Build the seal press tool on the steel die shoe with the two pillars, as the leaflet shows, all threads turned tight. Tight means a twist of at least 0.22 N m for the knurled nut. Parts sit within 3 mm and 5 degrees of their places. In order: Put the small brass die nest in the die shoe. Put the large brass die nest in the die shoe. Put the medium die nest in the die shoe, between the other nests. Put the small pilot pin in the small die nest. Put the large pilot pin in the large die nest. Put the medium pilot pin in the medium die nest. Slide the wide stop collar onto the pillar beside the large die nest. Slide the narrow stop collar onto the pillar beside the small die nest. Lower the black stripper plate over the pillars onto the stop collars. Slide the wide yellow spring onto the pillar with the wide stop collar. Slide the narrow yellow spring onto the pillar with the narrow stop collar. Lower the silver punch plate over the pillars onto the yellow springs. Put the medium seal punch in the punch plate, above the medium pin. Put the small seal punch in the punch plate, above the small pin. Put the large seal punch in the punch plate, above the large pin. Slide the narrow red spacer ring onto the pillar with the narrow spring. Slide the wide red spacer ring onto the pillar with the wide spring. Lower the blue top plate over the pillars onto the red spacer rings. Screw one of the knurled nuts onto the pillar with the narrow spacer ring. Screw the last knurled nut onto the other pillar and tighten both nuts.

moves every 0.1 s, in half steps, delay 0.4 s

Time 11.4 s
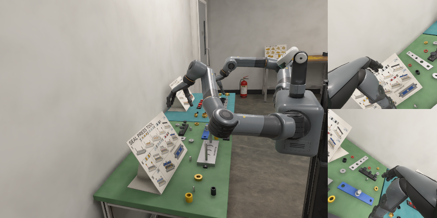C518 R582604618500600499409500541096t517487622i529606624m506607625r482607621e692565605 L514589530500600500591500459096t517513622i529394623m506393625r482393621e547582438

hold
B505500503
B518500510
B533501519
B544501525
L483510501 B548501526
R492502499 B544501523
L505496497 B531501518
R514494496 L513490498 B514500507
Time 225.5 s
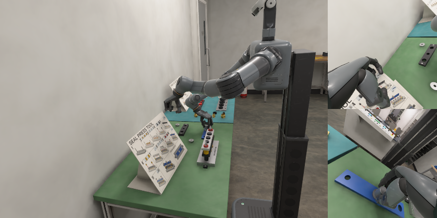C518 R565666616500600500591500459018t517529624i525564625m506563625r487540567e616586655 L504612558500600499578499437023t517481608i526426609m506456575r487459567e561552461

Rt503523491m500487494r500500497e496492505
Rr500500497e484474516
Rm500488495r500500497e472456522
Rr500500497e463446522
Rt503525491i499486496m500487495e461444517
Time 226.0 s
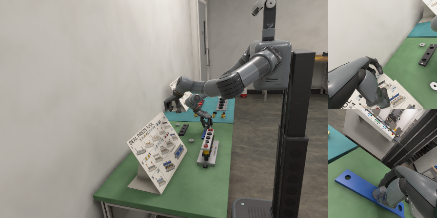C518 R565666617500600500591500459014t517531623i525563624m506562624r487540563e616586655 L504612558500600499578499437023t517481608i526426609m506456575r487459567e561552461

Rt503527489i499484495m500486494r500501497e460444512 L500500500
Re460444506
R499498497e460444500
Rt504528489r500501499e460446493
Re463452490
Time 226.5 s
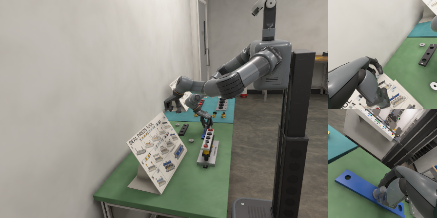C518 R565666617500600500591500459014t517531623i525562625m506561624r487541558e606572660 L504612558500600499578499437023t517481608i526426609m506456575r487459567e561552461

R500492500e477464494
R500484500
R500474500
R502466501
R501454498500502500500
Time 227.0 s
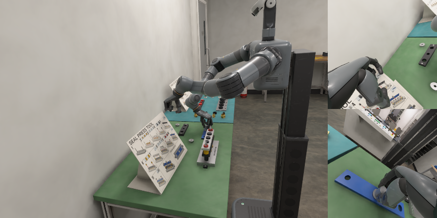C518 R565666617500600500591500459014t517531623i525562625m506561624r486542557e597560658 L504612558500600499578499437023t517481608i526426609m506456575r487459567e561552462

R500448494500506500500
R498444487500514500500
R498442480500520500500e510466520
R497446476498524499500e509466518
R498452474498528499500e511474516
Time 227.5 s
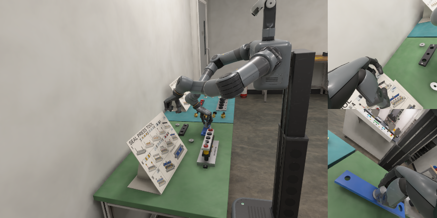C518 R565656616500600500591500458014t517531623i525562625m506561624r486542557e598554662 L504612558500600499578499437023t517481608i526426609m506456575r487459567e561552462

R496458473500532500500e512480514
R496464473500534500500e509480511
R497468472498534499500
R496472473498534499500
R497476476500534500500
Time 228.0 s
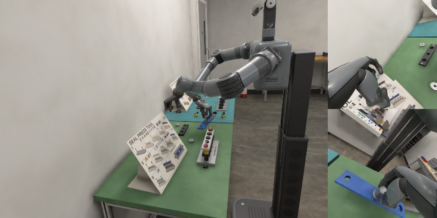C518 R564643610500600500578500437014t517531623i525562625m506561624r486542557e601546667 L504612558500600499578499437023t517481608i526426609m506456575r487459567e561552461

R497478476500532500500
R497480476498532499500
R497482478498534499500
R499482479500534500500
R499484479500534500500e508480507
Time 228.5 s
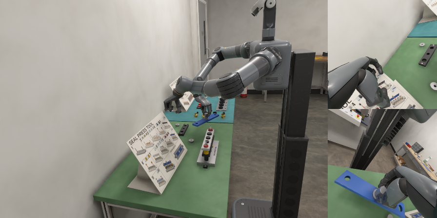C518 R563636603500600500554500416014t517531623i525562625m506561624r486542557e605542670 L504612558500600499578499437023t517481608i526426609m506456575r487459567e561552461

R499484479499534502500 Le498492499
R497484478499534502500
R497484478500532500500
R499486479500532500500
R497486478499534502500
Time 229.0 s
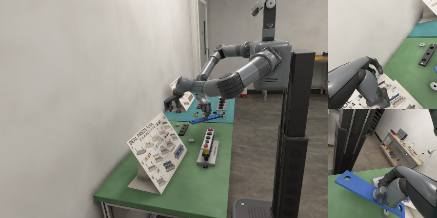C518 R562632597500600500524500403014t517531623i525562625m506561624r486542557e608538672 L504612558500600499578499437023t517481608i526426609m506456575r487459567e561552461

R497486478500534500500
R499486479500534500500
R497486476499534502500
R499488477498532499500
R499488477498532499500
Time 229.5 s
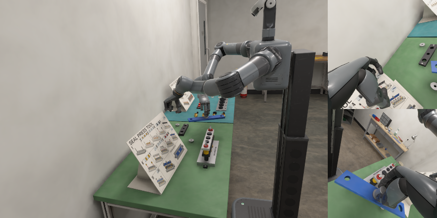C518 R561629591500600500493500400014t517531623i525562625m506561624r486542557e609534673 L504612558500600499578499437023t517481608i526426609m506456575r487459567e561551461

R499488477500534500500
R500488475500534500500
R497490476499534502500
R497490476499534502500
R497490476499534502500
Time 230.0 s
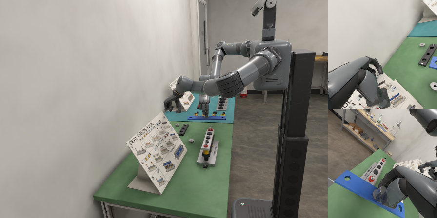C518 R560626585500600500463500407014t517531623i525562625m506561624r486542557e611537674 L504612558500600499578499437023t517481608i526426609m506456575r487459567e561551461

R497490476498534499500
R497490476498534499500
R495490475499534502500
R496490473499534502500e488540479
R498492474500534500500e484536478
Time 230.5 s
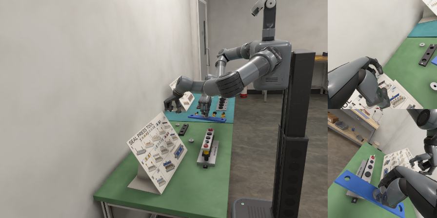C518 R559624578500600499436500423014t517531623i525562625m506561624r486542557e614551674 L504612558500600499578499437023t517481608i526426609m506456575r487459567e561551461

R498492474500534500500e483538475
R498492474500534500500e480538470
R497490476500532500500
R497492476500532500500
R498494474502534501500
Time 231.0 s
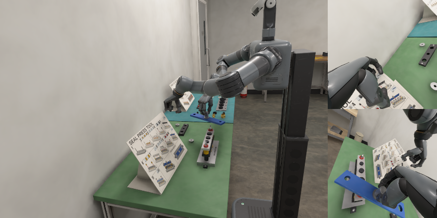C518 R558622571500600499414499448014t517531623i525562625m506561624r486542557e611562669 L504612558500600499578499437023t517481608i526426609m506456575r487459567e561551462

R498492474502534501500
R498492474500532500500
R498494474500532500500
R499494472500534500500e472526449
R497492472500534500500e467514447
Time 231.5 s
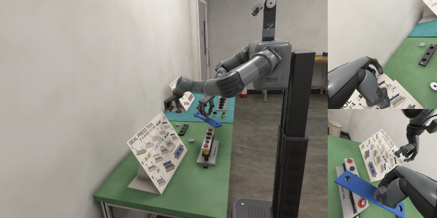C518 R557620565500600500403500478014t517531623i525562625m506561624r486542557e605572659 L504612558500600499578499437023t517481608i526426609m506456575r487459567e561551462

R495494469502532501500e468512443
R494494467502532501500e474518437
R495494463500532500500e479522434
R496496461500530500500
R495498456500526500500
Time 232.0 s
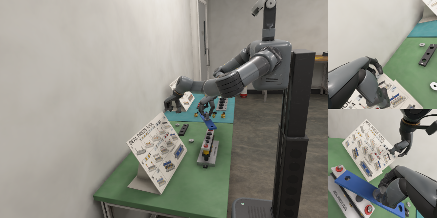C518 R556619557500600500400500509014t517531623i525562625m506561624r486542557e598578645 L504612558500600499578499437023t517481608i526426609m506456575r487459567e561551462

R496500454500524500500
R496506454499518502500
R495510458499512502500
R498514474500506500500
R499516489
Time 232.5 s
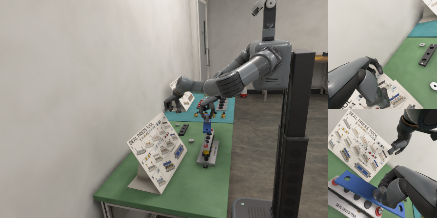C518 R554619546500600500406500535014t517531623i525562625m506561624r486542557e594583627 L504612558500600499578499437023t517481608i526426609m506456575r487459567e561551462

R501514498t505528489i499484493r500501500
R501506503
R502502501
hold
hold
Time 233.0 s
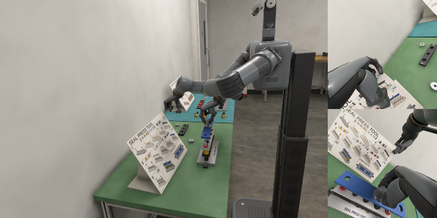C518 R553624540500600500409500541014t517531623i525562625m506561624r486543556e594585619 L504612558500600499578499437023t517481608i526426609m506456575r487459567e561551462

hold
hold
hold
hold
R500512500500498500500
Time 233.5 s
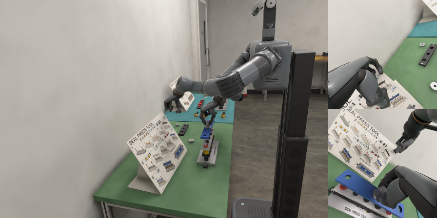C518 R553624540500600500409500541014t517531623i525562624m506561624r486543557e594585619 L504612558500600499578499437023t517481608i526426609m506456575r487459567e561551462

R502528501502496501500e500498506
R502530501
R500520500
R502516501
R502516501
R502514501
R501512498
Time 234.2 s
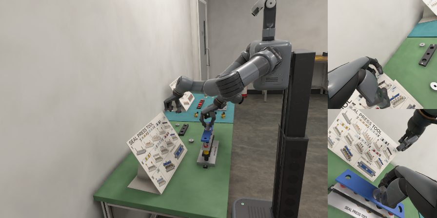C518 R553630540500600501408499539014t517531623i525562624m506561624r486543557e594586620 L504612558500600499578499437023t517481608i526426609m506456575r487459567e561551462

R500514500
R502516501
R502514501
R500510500
hold
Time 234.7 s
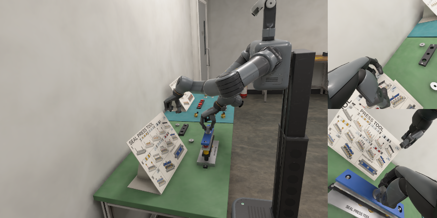C518 R553634540500600500408500539014t517531623i525562624m506561624r486543557e595587619 L504612558500600499578499437023t517481608i526426609m506456575r487459567e561551462

R500508500500500500500
R500508500
hold
L498496499t500501500
L500480500
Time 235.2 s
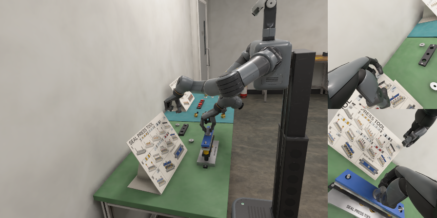C518 R553636540499600500408499539014t517531623i525562624m506561624r486543557e596587619 L504612558499600499578500437023t517481608i526426609m506456575r487459567e561551462

L501462503
L508454507
L513456511
L511482510
L504510506
L501520503
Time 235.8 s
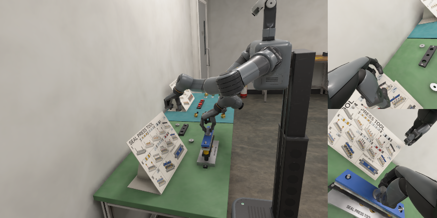C518 R553636540499600500408499539014t517531623i525562624m506561624r486543557e596587619 L504606559499600499578500437024t517482608i526426609m506456575r487459567e560549461

L500516500
hold
hold
Rt503528489i499484495m500488495
hold
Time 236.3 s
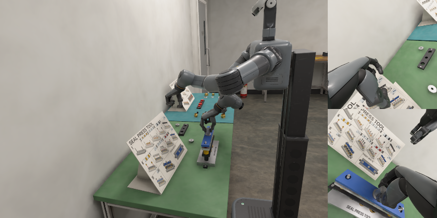C518 R553636540499600500408499539014t517531623i525562624m506561624r486543557e596587619 L507605561500600499578499437024t517482608i526426609m506456575r487459567e560549462

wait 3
L498502499
hold
hold
L498500499
hold
Lt500500501i500499502m500500501
Lt500505508i500492510m500499512
Lt500515514i501481515m500490531
Lt500526512i502475511m500462545
Lt500524506i502481504m500440535
Lm500456517
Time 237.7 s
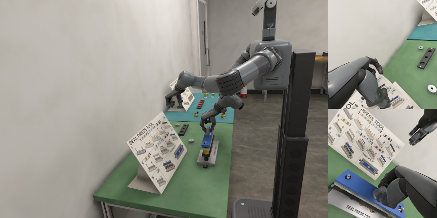C518 R553636540499600500408499539014t517531623i525562625m506561624r486543557e596587619 L507606561500600499578499437025t517482608i527425611m506457576r487459567e560549462

Li500497500m500475501
Lt501502499i500497499m500489499
hold
hold
Lt500501500
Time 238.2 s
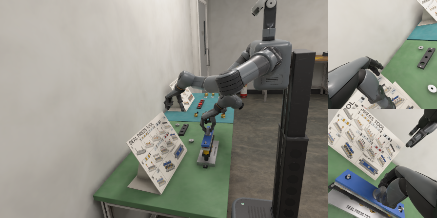C518 R553636540499600500408499539014t517531623i525562625m506561624r486543557e596587619 L507606561500600499578499437096t516511622i529396624m506402626r487459567e560549462

hold
hold
hold
R498498499500500500500
hold
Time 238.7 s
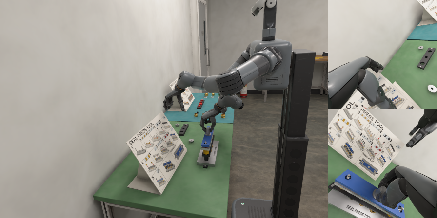C518 R553636540499600500408499539014t517531623i525562625m506561624r486543557e596587619 L507605561500600499578499437096t517513622i529397625m506393625r487459567e560549462

hold
hold
R500498500
hold
R500498500
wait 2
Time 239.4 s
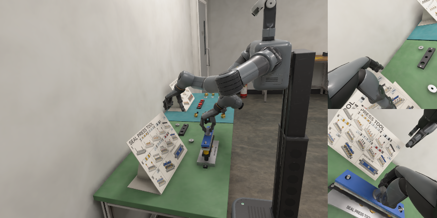C518 R553636540499600500408499539014t517531623i525562625m506561625r486543557e596587619 L507606560500600499578499437096t517513622i529397625m506393625r487459567e560549462

R500500500t502514495i499492497m500493497
Rt500499500i500499500m500499500
Ri500501500m500501500
Rt500499500i500502500m500502500
Rt500499500i500502500m500503500
Rt500498500i500503500m500503500
Rt500493500i501508500m500508500r500498504
Rt500494500i501506500r500497506
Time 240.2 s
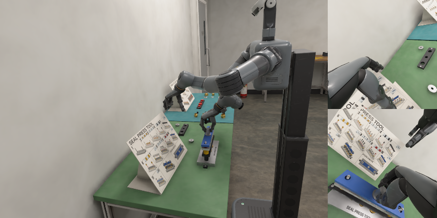C518 R553636540499600500408499539018t517528623i525563625m506562625r486543557e596587619 L506606560500600499578499437096t517513622i529397625m506393625r487459567e560549462

Rt500497500m500504500r500498507
Rr500499505
R502494501r500500504
R502482501501498498500
R498470512501502498500
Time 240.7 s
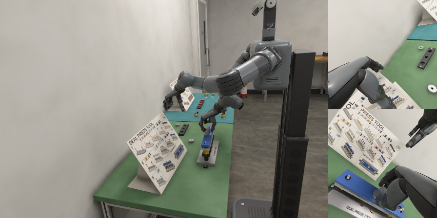C518 R553636540499600500408499539032t517522623i526571625m506571625r487541561e596587619 L506606560500600499578499437096t517513622i529397625m506393625r487459567e560549462

R491460529500506500500
R483460551500510500500
R475472578500514500500e504490554
R469486595500516500500t500495500i501505500m500505500e510488566
R465492602500518500500t500491500i501510500m500510500e518490567
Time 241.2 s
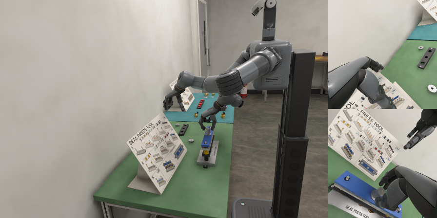C518 R553632542499600500408499540032t517522623i526571625m506571625r487540566e595586622 L506606560500600499578499437096t517513622i529397625m506393625r487459567e560549462

R466498605501518498500e523490564
R466502605503518499500t500495500e524488562
R467506603502518501500e525488559
R465508602500518500500e527488553
R465510602500518500500e526486549
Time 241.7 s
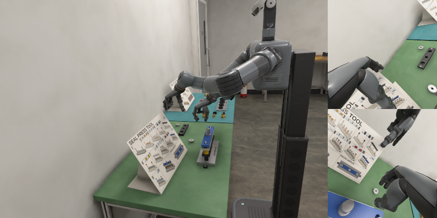C518 R545626565500600500415500552045t517516624i526578625m506578625r487540566e599584639 L506606561500600499578499437096t517513622i529397625m506393625r487459567e560549462

R466512605500520500500e526484544
R467516603500520500500e525486540 L506502506500504500500t500495502i500503500m500506500
R467518601502518501500e522486535 L520506517500510500500t500489502i499509500m500511500
R467522603502518501500e520488530 L531518527500518500500i499510500m500512500
R467526603500518500500e517488525 L538536533500522500500t500490500m500512500
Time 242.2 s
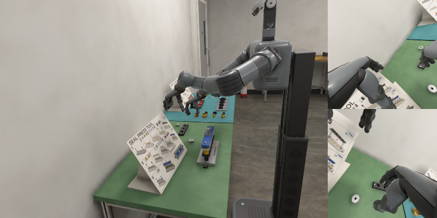C518 R536628593500600500425500566051t517513624i527581625m506581625r487540566e607580653 L506606560500600499578499437096t517513622i529397625m506393625r487459567e560549462

R467530601500518500500e515490518 L542556539501526498500t499490500i499507499m500512500
R466534598499518502500e511494512 L544570540501530498500t499490500i499509500m500512500
R467540596500518500500e504498506 L542582539502534501500t500496500i500498500m500500499
R470548593502518501500e500502500 L539588534502534501500t500492500i500502500m500503500r500500499
R470554585501518503500e494506492 L534590530502534501500t500500499m500503500r500501500
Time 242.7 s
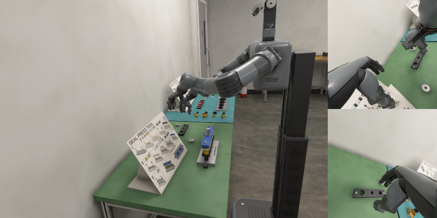C518 R527634621501600500438500578051t517513624i527581625m506581625r487540566e612577660 L513611567500600499569499427074t517499624i528409625m506409625r487459567e559554465

R475564578499518502500e489510482 L530594524500534500500t500497499i500503499m500505500
R479570565500516500500e485516474 L525596521500534500500t500497500i500504500m500503500
R485572546502514501500e481520467 L520594517502532501500t500495500i500502500m500502500
R490564524501512503500 L513590511503530499500t501484499i499507500m500508499r500499498
R496548507501508503500 L506580506501526498500t500498500i500502500m500501500r500499500
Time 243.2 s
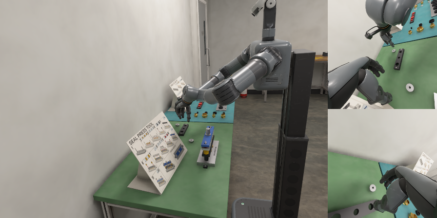C518 R518647646501600500452500588051t517513624i527581625m506581625r487540566e611577659 L524635576500600499542499409058t517491623i527415625m506417625r487460567e558564472

R501530498500504500500 L503562503500520500500t500503500m500498500
R501518498 L504542501500514500500r500500501
R502510501 L502526501
L500516500502502501500
R500502500 L501510498
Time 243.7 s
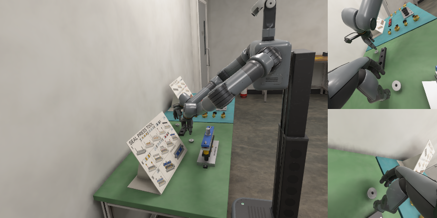C518 R515664655501600500462500592051t517513624i527581625m506581625r487540566e607582652 L528658580500600499516499401043t517481623i526421625m506422624r487460566e556568482

L501504498
hold
L500500500
hold
hold
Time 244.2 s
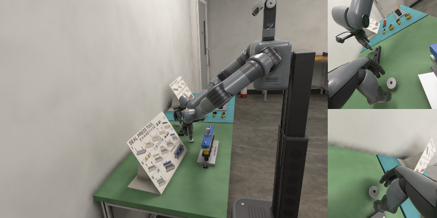C518 R515666655501600500462501592051t517513624i527581625m506581625r487540566e607583651 L528664580500600500511500401050t517486623i527420625m506420624r487460567e555569484

hold
hold
L502500501
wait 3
L511514504497500501500
L523530507
L519536506
L506534500t500496500i500503500m500502500
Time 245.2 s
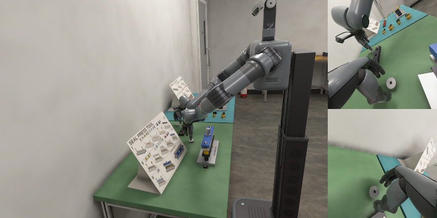C518 R515666655501600500462500592051t517513624i527581625m506581625r487540566e607583651 L528664580500600500511500401050t517486623i527420625m506420624r487460567e555569484

L501524498t500491500i499508500m500508500
L498512499t500488500i499512500m500512500
L500504500t500499500i500501500m500502500
Lt500493499i500504499m500502499r500500499
Lt501484496i499508498m500506498r500500497
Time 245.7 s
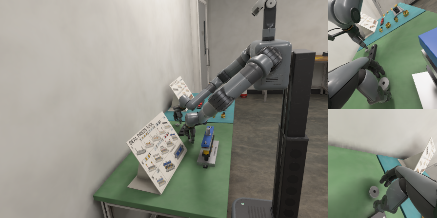C518 R515666655501600500462500592051t517513624i527581625m506581625r487540566e607583651 L531672581500600499511499401043t517483623i526423625m506422624r487460567e558575487

Lt502473492i499514496m500513496
Lt502480494i499511497m500510497r500500497
Lt502479494i499512497m500511497r500500497
Lr500500497
Lt503478494r500500497
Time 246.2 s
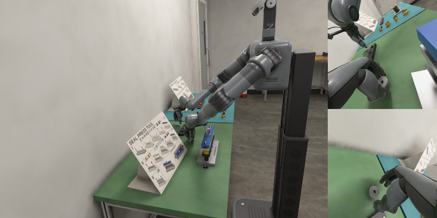C518 R515666655501600500462500592051t517513624i527581625m506581625r487540566e607583651 L531673580500600499511499401028t517474622i526430624m506429624r487460564e558575487

Lt503477493i499512497r500500497
hold
L500496500r500499498
L500484500r500499498
L500466500m500511496
